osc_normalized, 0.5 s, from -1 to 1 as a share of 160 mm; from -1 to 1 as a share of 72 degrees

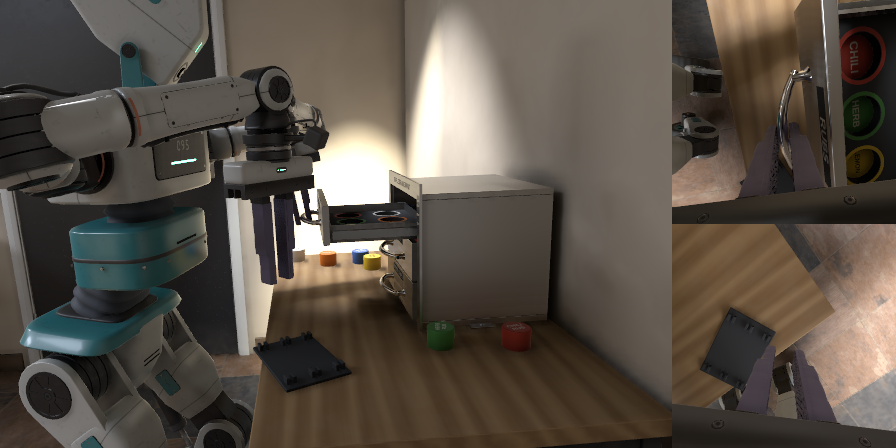R 419 -252 209, 1 0 -100, -51 -86 0, 22. L 355 129 217, 16 4 -99, 95 27 17, 14. Base. Camera 648 -908 417, -20 96 -20, 98 20 -4

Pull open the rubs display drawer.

[0.000, 0.000, 0.000, 0.000, 0.000, 0.000, 0.65, -0.297, -0.082, -0.001, -0.015, 0.041, 0.000, 0.47, 0.000, 0.000, 0.000]
